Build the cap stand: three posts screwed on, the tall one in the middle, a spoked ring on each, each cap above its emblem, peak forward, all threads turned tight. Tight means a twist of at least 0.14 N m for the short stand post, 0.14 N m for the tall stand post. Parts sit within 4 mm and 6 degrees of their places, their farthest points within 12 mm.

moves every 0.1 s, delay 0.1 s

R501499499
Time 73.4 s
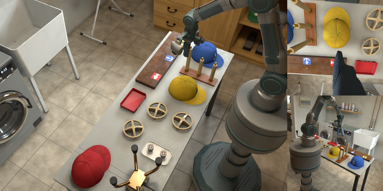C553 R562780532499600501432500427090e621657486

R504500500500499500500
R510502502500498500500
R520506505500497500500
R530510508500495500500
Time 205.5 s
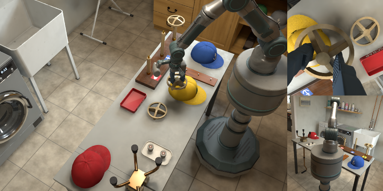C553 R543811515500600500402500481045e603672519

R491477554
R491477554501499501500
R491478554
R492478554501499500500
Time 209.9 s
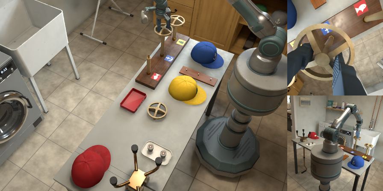C553 R528793603501600500403501474045e601686561

R501503500499500502510
R501502500
hold
R503497499
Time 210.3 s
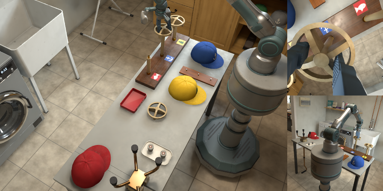C553 R527795603500600499403499475055e601686561

hold
hold
hold
R501496500
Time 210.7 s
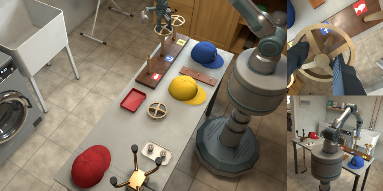C553 R528794603499600499403499474055e602685561

R500492500
R499481500
R499471499
R500463495
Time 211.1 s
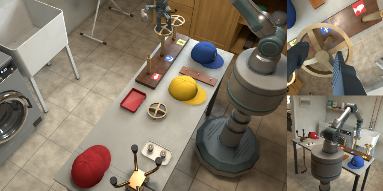C553 R527788603499600500403499475055e603683560

R500463490500499500500
R500476480
R498492469500499500500
R498509458500498500500
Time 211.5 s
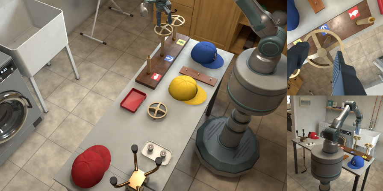C553 R526778595499600500404499473055e605678555

R497518452500497500500
R497523449
R497524448500498500500
R497524448500498500500
